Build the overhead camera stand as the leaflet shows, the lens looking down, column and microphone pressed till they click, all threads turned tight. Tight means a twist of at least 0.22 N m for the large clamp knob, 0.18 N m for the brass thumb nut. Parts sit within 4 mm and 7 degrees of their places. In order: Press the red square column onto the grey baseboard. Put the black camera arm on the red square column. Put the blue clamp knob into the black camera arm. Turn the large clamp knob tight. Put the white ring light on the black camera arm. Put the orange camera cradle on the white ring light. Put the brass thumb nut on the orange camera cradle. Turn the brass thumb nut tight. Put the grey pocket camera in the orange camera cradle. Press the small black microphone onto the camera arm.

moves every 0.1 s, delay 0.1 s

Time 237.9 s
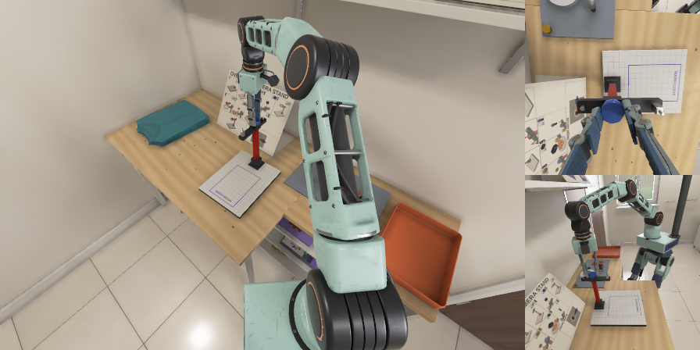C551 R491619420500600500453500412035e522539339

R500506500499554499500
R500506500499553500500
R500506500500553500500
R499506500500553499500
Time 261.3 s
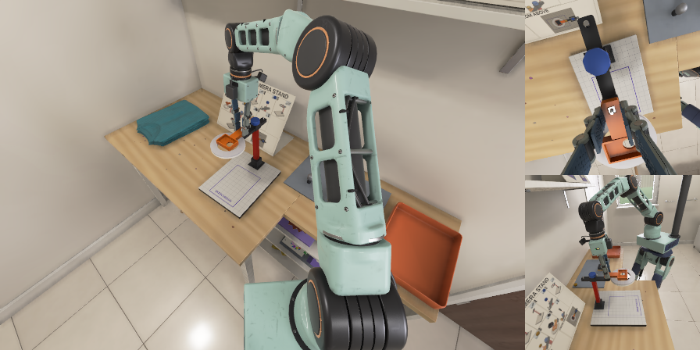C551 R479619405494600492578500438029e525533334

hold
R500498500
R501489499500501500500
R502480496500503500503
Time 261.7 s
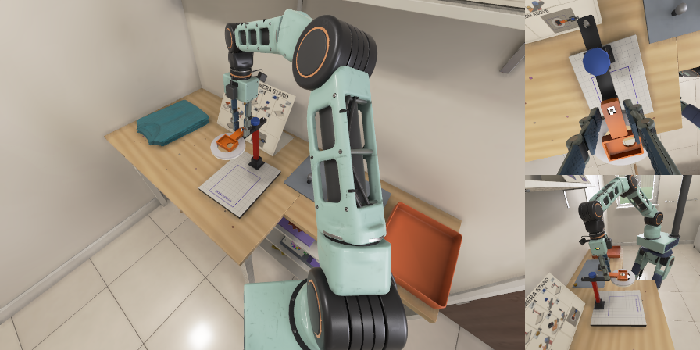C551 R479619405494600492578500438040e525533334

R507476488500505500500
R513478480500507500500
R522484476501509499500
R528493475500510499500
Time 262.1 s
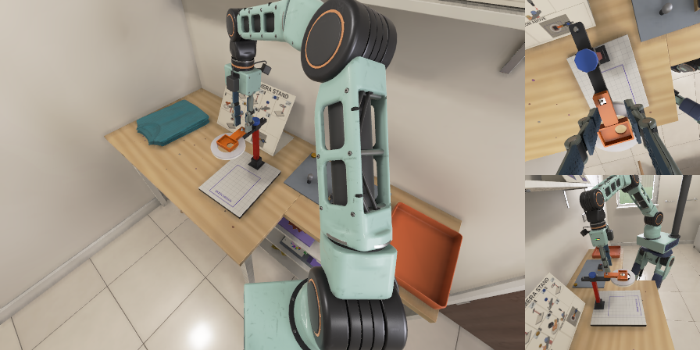C551 R482610400493600493573500432043e528526328

R535505479500511499500
R540515484500512499500
R543523491500512499500
R543528497500512499500
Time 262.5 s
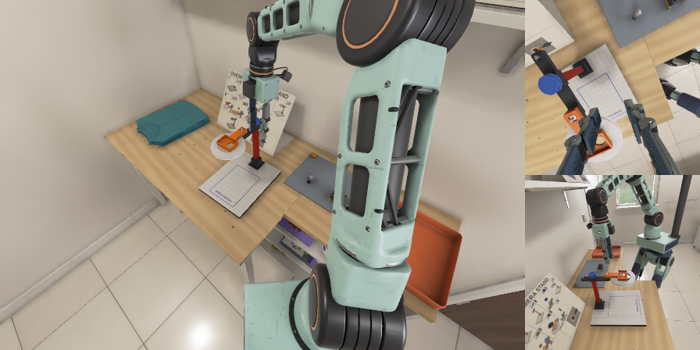C551 R497611391494600496561501421043e535516316

R541531503500512499500
R539533507500512499500
R538534512500513499500
R537533515501513499500
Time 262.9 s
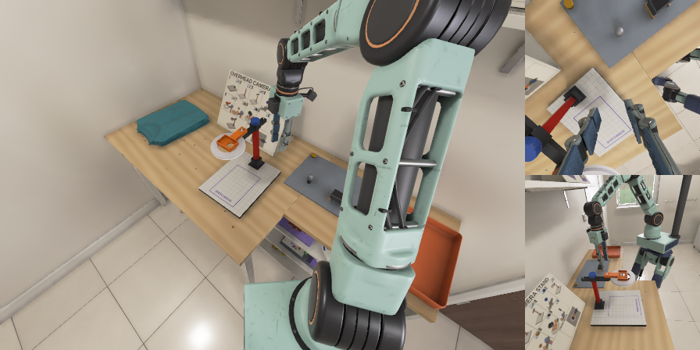C551 R515625392494600497545500411043e541517317

R536533518501512498500
R535533520500512498500
R534532523500513498500
R534532525501513498500
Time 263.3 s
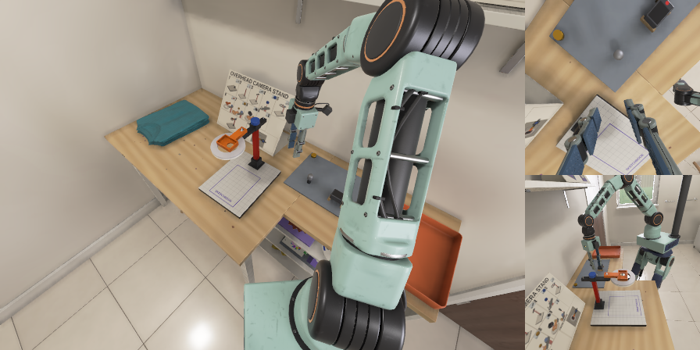C551 R530639399495600498528499404043e546525325

R533531528502513499500
R531529530501512499500
R530527532501512498500
R529527534501513498500
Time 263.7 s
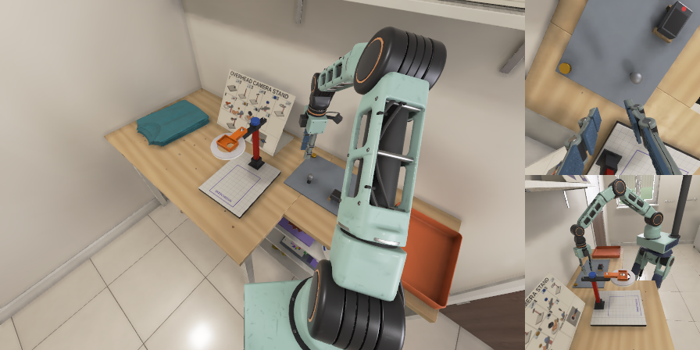C551 R545653411497600499509499400043e550538336

R528525536501513499500
R528522537501512499500
R524518536501511498500
R518516532501509498500
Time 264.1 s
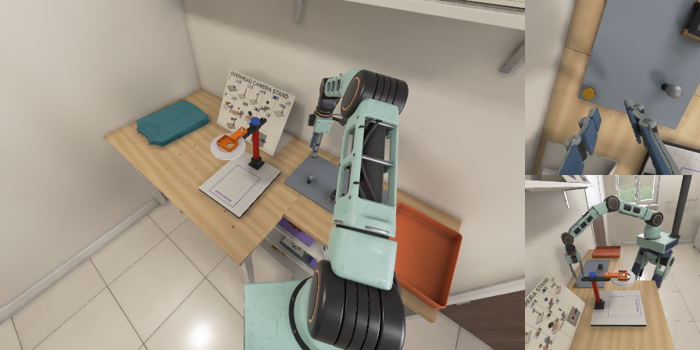C551 R557663427498600499490499401043e552559346

R510516520501506499500
R504516509
R501509504
hold
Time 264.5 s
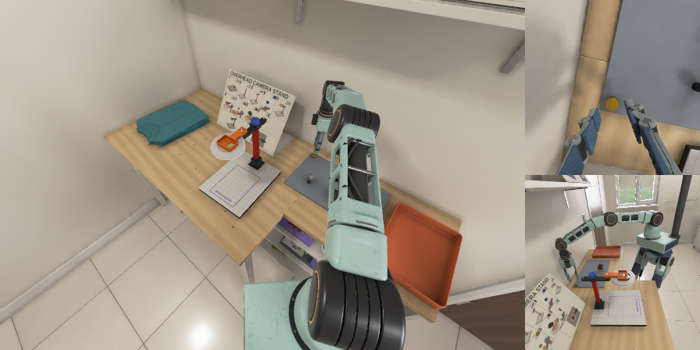C551 R563671435500600499480499402043e552578351

hold
hold
R499511499
R498521499
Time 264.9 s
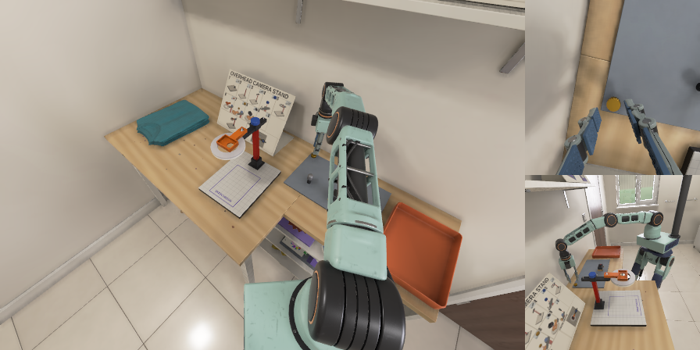C551 R563671436500600500480500402043e552579352

R498524499
R499520500
R500511500
hold
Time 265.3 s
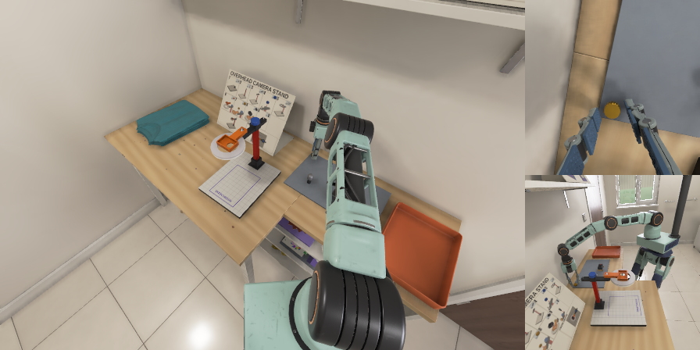C551 R562680435500600500480500402043e551584352

hold
R500500500500500500460
R500501500500500500460
R500500500500500500460
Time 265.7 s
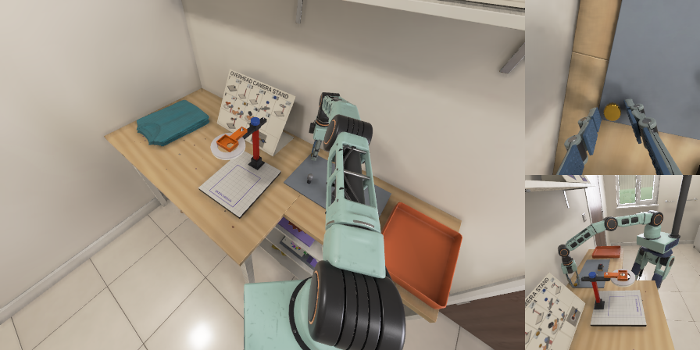C551 R562681435500600500480500402042e551585352

R500500500500500500466
hold
R500500500
hold
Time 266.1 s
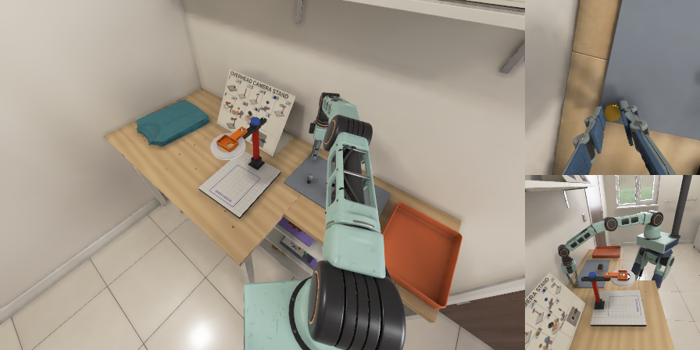C551 R562681435500600500480500402026e551585352

hold
R500488500500499500500
R498477498500497500500
R490472492500492500500
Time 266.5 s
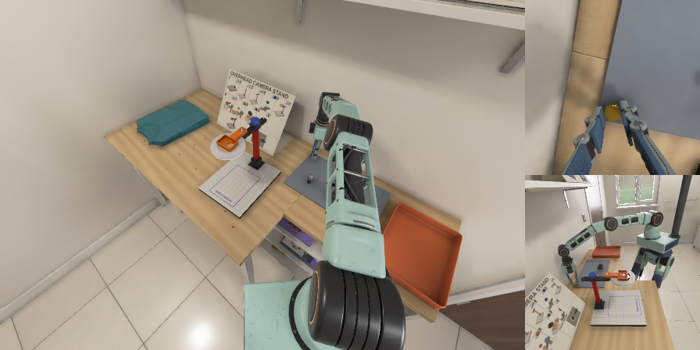C551 R562680435500600500481500402025e551583352

R481472484500485500500
R472469478500479500500
R465465474499476500500
R462463473499475500500
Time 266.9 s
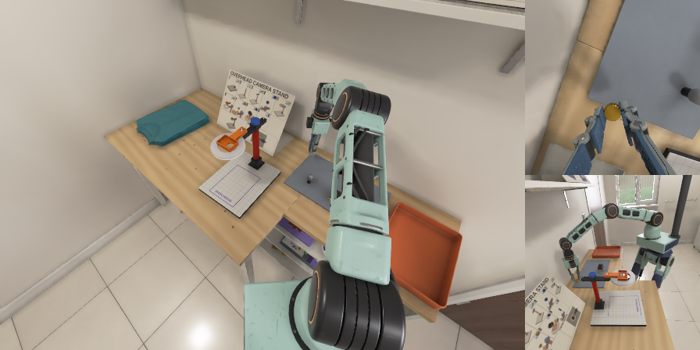C551 R554667429500600501502501400025e550562348

R460463474499474500500
R459463475499473500500
R459463477498473500500
R459462479498474501500
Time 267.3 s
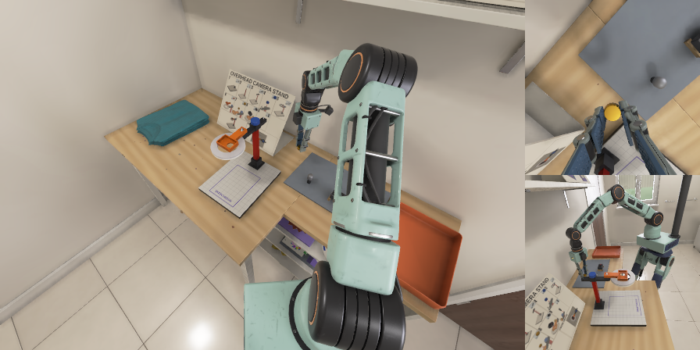C551 R537651418501600502540501408025e546541339

R458462479499473501500
R457462481499473500500
R457462483499474500500
R456461485499473500500
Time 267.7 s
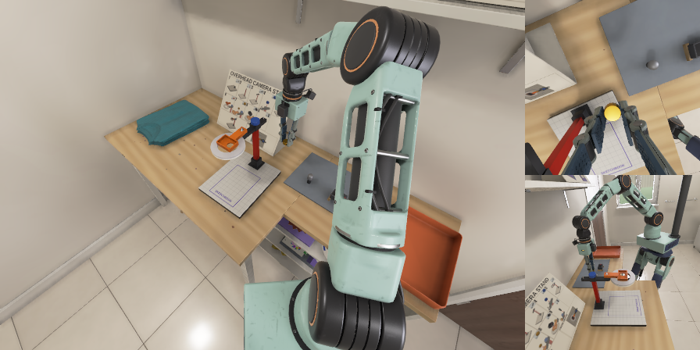C551 R520634409500600501573500432025e541529330

R455462486499473501500
R454463489499474501500
R453464493499474500500
R456470498500476500500
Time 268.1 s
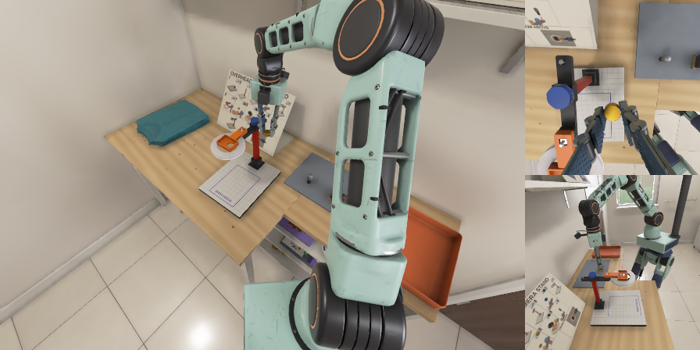C551 R500617403500600500594500466025e536524325

R460478502500479500500
R468489507500484501500
R477500510500488501500
R487510509500492501500
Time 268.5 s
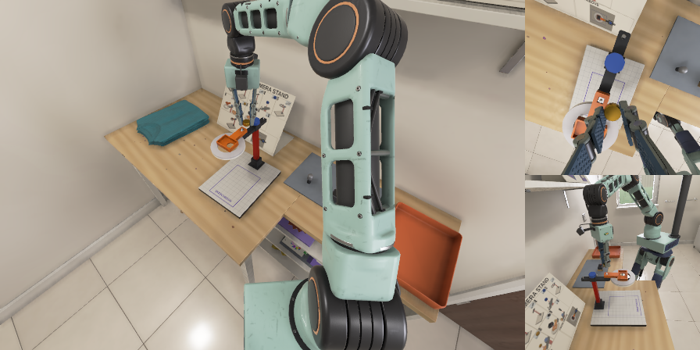C551 R483607403500600500600500497025e528526329

R494514506500495500500
R499510502500497500500
hold
hold
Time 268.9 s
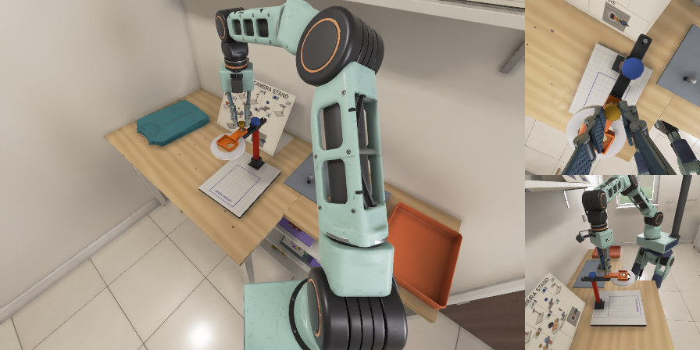C551 R479612406500600499600500506025e526531332

hold
R499504500501500500500
R499508500501500499500
R500510500
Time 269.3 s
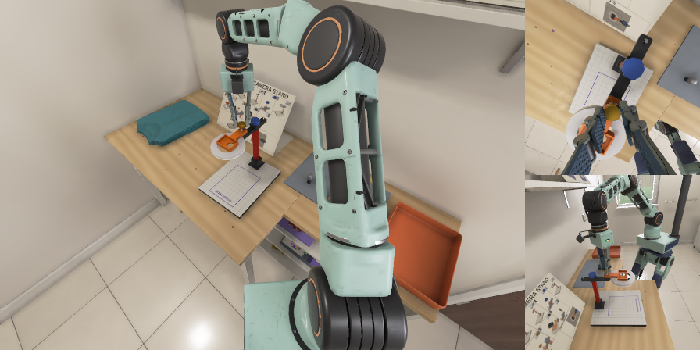C551 R479613406500600500600500507025e527530332

R500509500
R500505500
hold
hold
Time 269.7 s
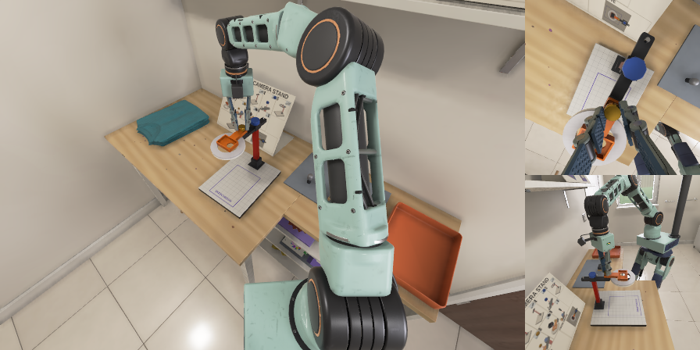C551 R479615406501600500600499507025e526531333

R500502500500522500500
R500501500500544500500
R500501500500553500500
R499502500500554500500
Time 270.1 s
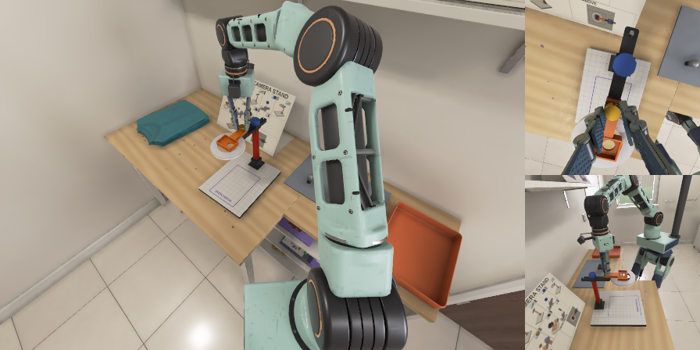C551 R479615406501600500597500475025e525530332

R499502500500553500500
R499502500500553499500
R499502500500553499500
R499503500500553500500
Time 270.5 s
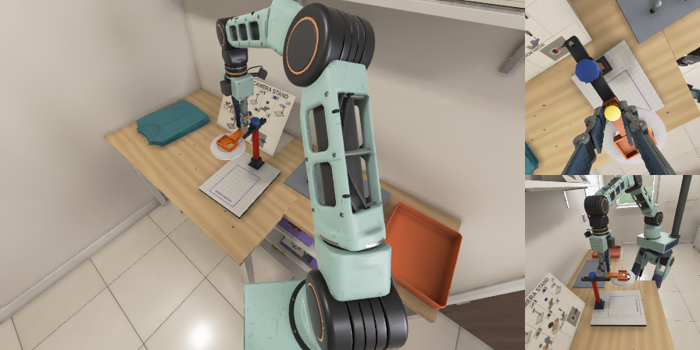C551 R479615406501600500548500412025e520529330

R501502500500554500500
R501502501500553500500
R501502501499553500500
R501502501499553500500
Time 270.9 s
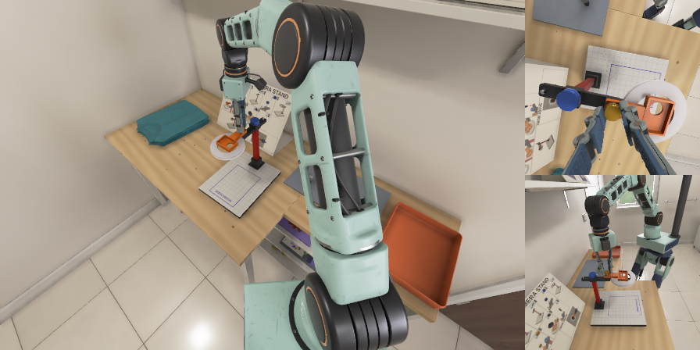C551 R479616405501600500471500404025e516527328

R501502500499553500500
R500502500499553500500
R499503500500552499500
R500503500500554500500
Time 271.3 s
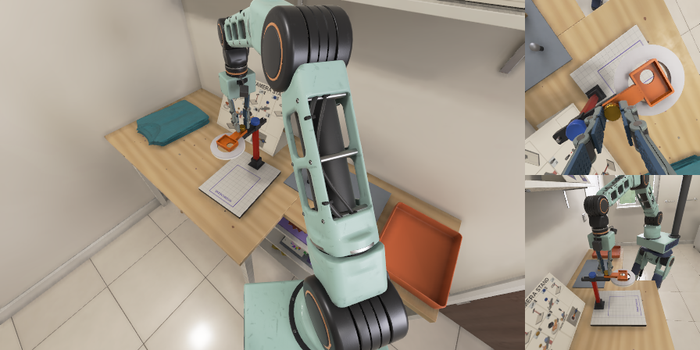C551 R479615405500600500411500454025e512527326

R500503501500553500500
R500503501499553500500
R500503501499552500500
R500503500500553500500
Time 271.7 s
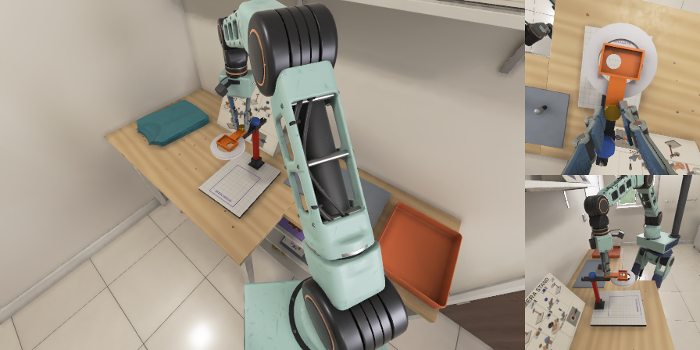C551 R479616405500600500405500532025e507527325

R500503500500553499500
R500502501500554500500
R500502501500553500500
R500502500500553499500
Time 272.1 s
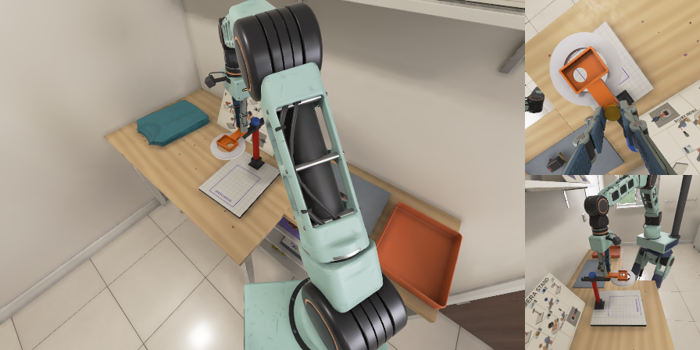C551 R479616405500600500457500590025e503527323

R500502500499553499500
R500502500499553500500
R500501500500553500500
R500501500500548500516
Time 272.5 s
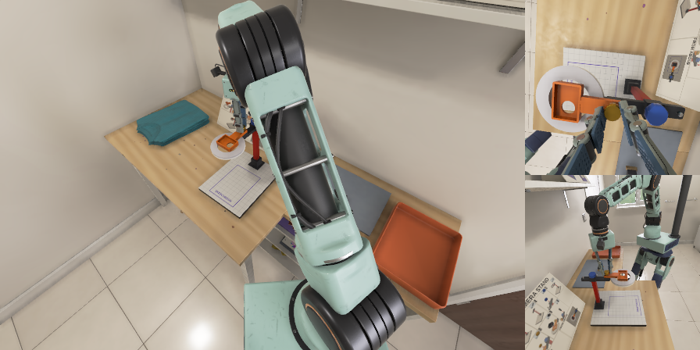C551 R479616405500600500536500593025e498528322

R500501500499530500500
R500501500499511500500
hold
R500499500501496500500
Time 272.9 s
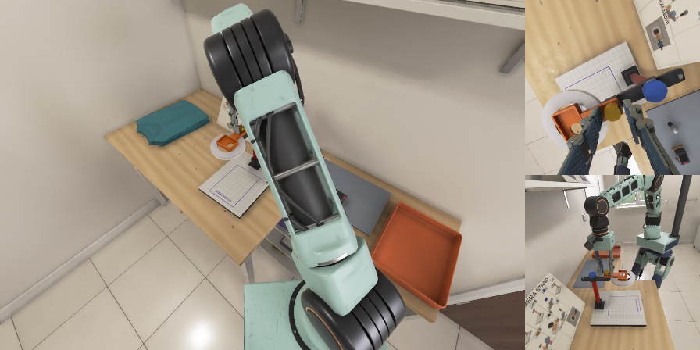C551 R479616405500600500575500566042e496529321

R500499500501477500500
R500499500500457500500
R501499500500448500500
R500499500500447500500
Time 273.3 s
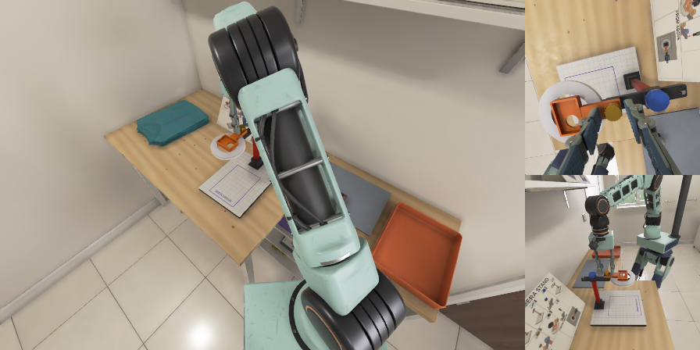C551 R479616405500600500549500587041e498528321

R500500500500447500500
R500500500500447500500
R500500500500447500500
R500500500500447500500
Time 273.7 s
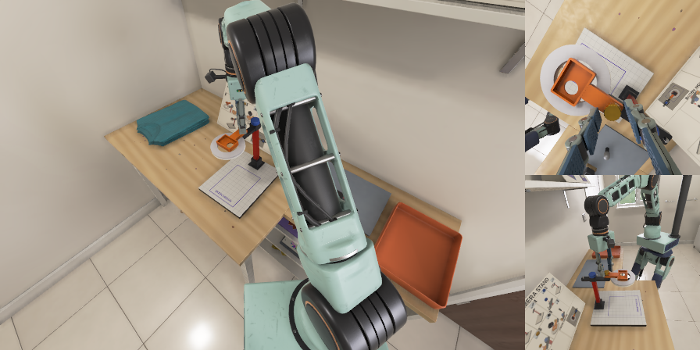C551 R479616405500600500471500596041e502527323

R500500501500447500500
R500500501500447500500
R500500500500447500500
R500500499499447500500
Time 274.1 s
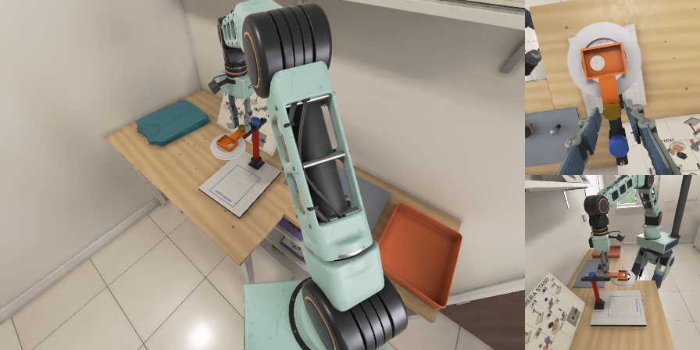C551 R479615405501600500411501545041e507527324

R500500500499447500500
R500500500500447501500
R500500500500447501500
R500500500500446500500
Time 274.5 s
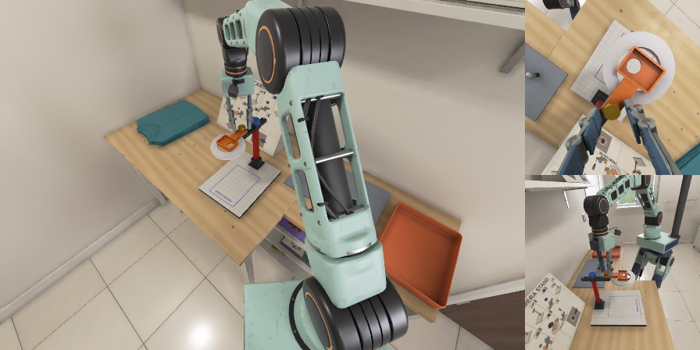C551 R479615405501600499405500468041e511527326

R500501500500447500500
R500500500500447500500
R500500500500447500500
R500500500500447500500
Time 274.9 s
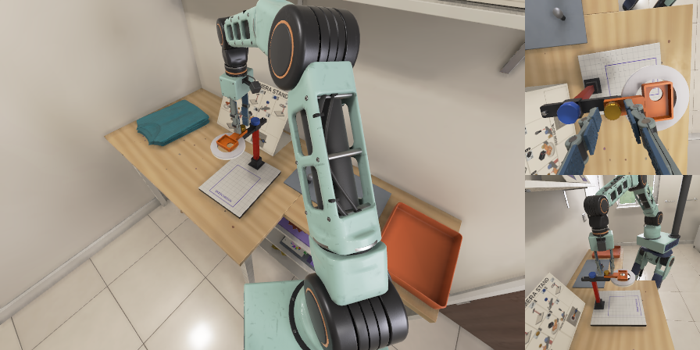C551 R479615405501600500459500409041e515528328

R500500500500447500500
R500500500500447500500
R500500500500447500500
R500500500500447500500
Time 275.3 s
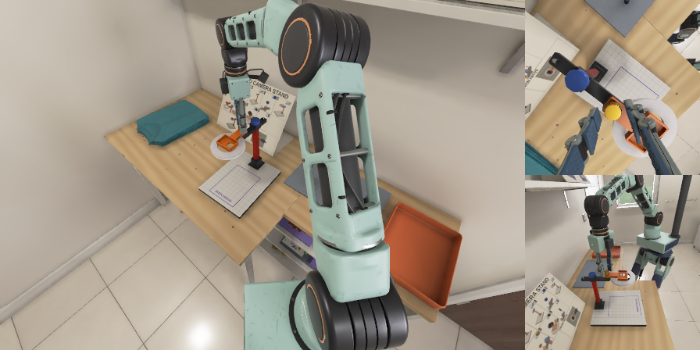C551 R479615406501600500537500407041e520528329

R500500500500446500500
R500500500500451500500
R500500500500469500500
R500500500
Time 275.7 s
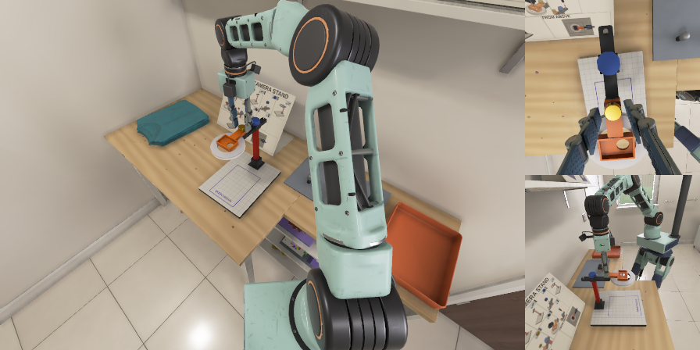C551 R479615406501600501592499460041e524530331

hold
hold
R500500500499500500460
hold
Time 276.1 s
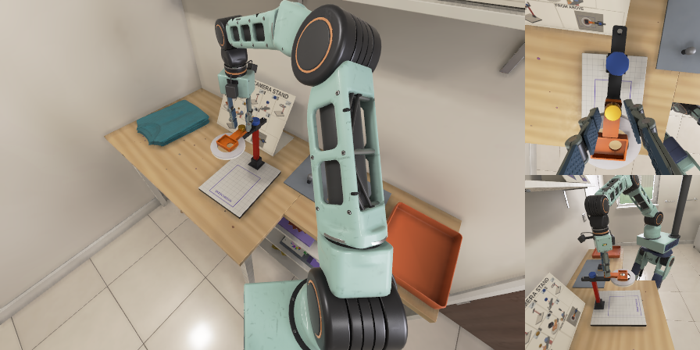C551 R479615406501600501595499469041e524530331

hold
hold
hold
hold
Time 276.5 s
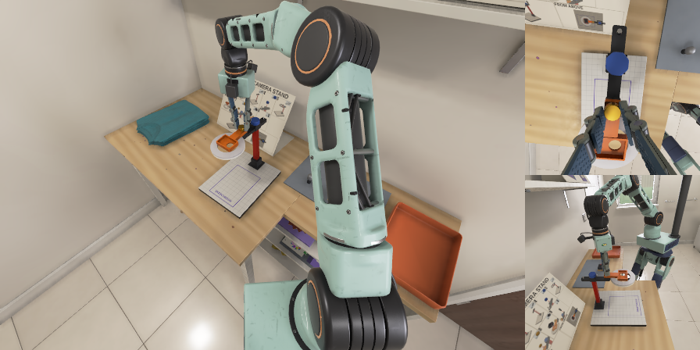C551 R479615406501600500595499469026e524530332

R500501500500512500500
R500501500501534500500
R500502500501549500500
R500502500500553500500
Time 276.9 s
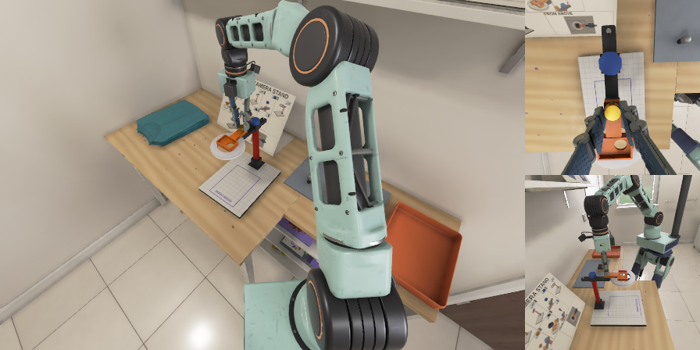C551 R479615406501600500585499448025e523530331

R499502500500553500500
R499502500500553500500
R500502500500553500500
R500502500500553500500
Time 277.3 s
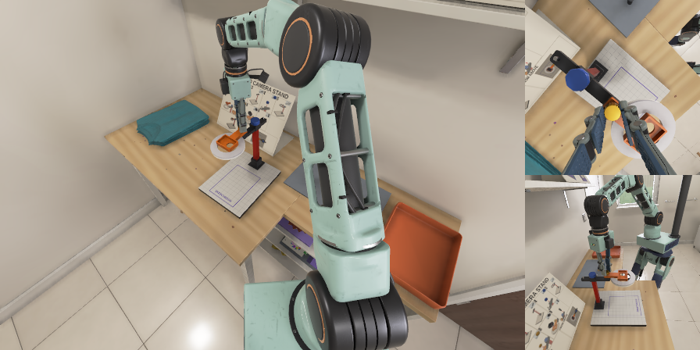C551 R479615406501600500522500402025e519528329

R499502500500554500500
R499502501500553499500
R499502501500553500500
R500502501500553500500
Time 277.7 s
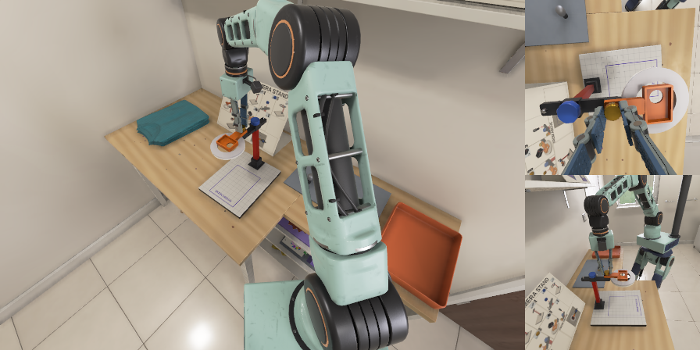C551 R479615405501600500445500417025e514528327

R501502500500553500500
R501502500500554500500
R500502500500553500500
R500502501499554500500
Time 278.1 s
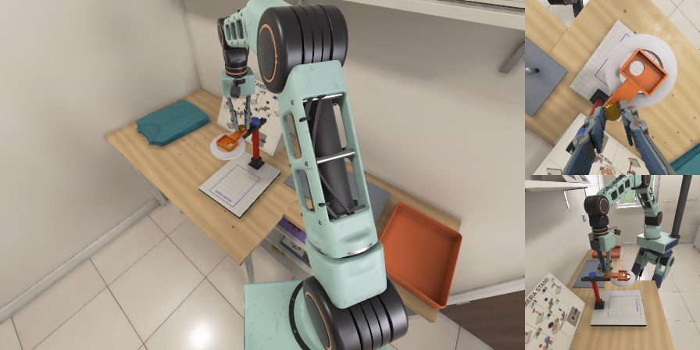C551 R479615405500600500402500482025e510527325

R500502501499553500500
R501502501500553499500
R501502500500553499500
R501502500500553499500
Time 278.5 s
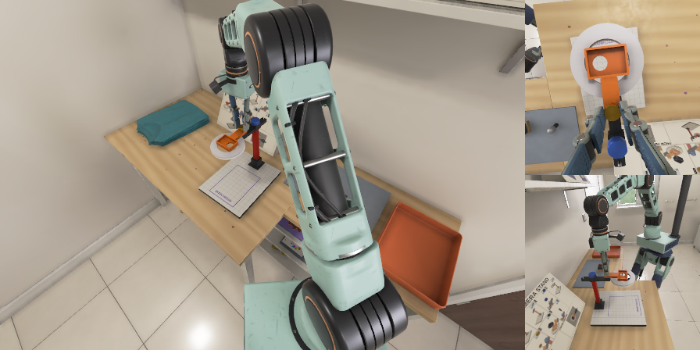C551 R479615405500600499419500558025e506527324

R501502500500554500500
R501502500500553500500
R501502501499553499500
R500502500499554499500
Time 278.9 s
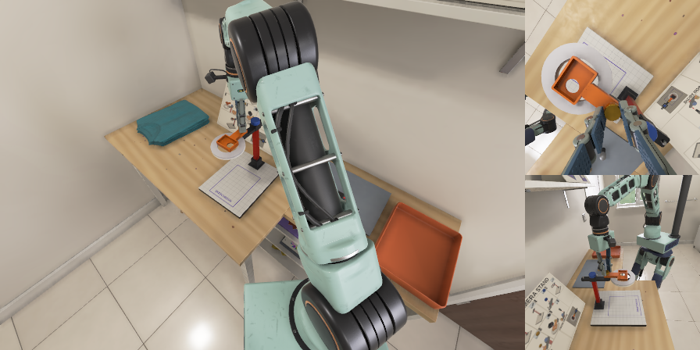C551 R479615405500600500486500599025e502527322

R500502500500553500500
R501502500500553500500
R501501500499541500516
R500501500499519500500
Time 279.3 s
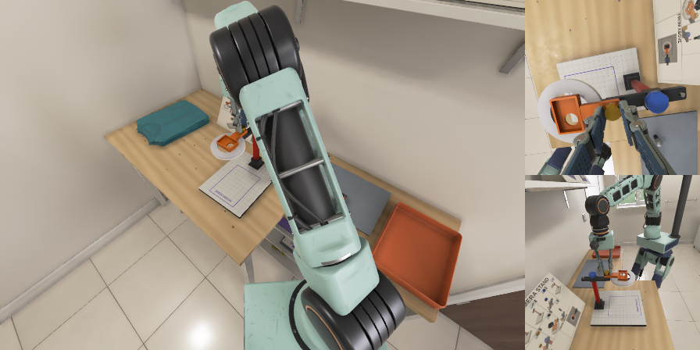C551 R479616405500600501562500578025e497528321

hold
R500500500
R500500500500488500500
R500499500500467500500
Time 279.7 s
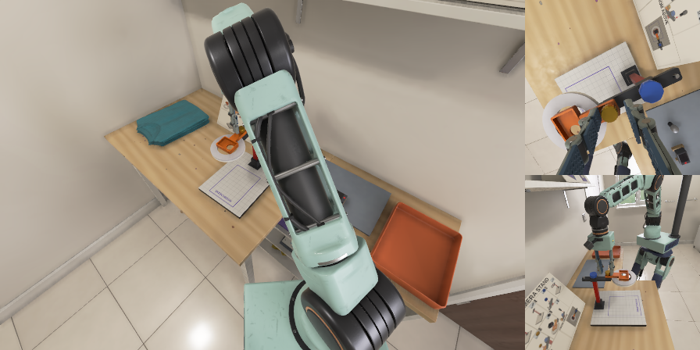C551 R479616405500600500574500567042e496529321

R500498500500452500500
R500499500500447500500
R500500500500446500500
R500500500500447500500
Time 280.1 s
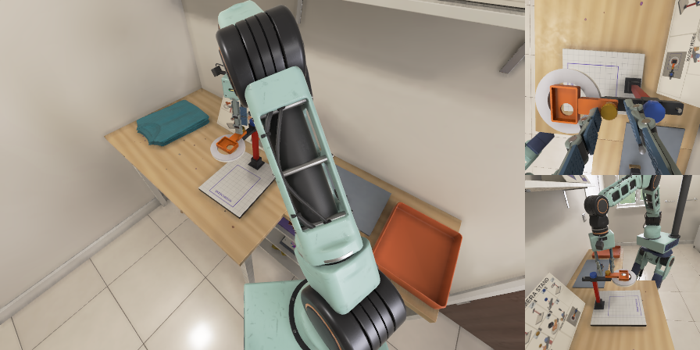C551 R479615405500600500521500598042e500528322

R500500500500447501500
R500500500500447501500
R501500500500447500500
R500500500500447500500
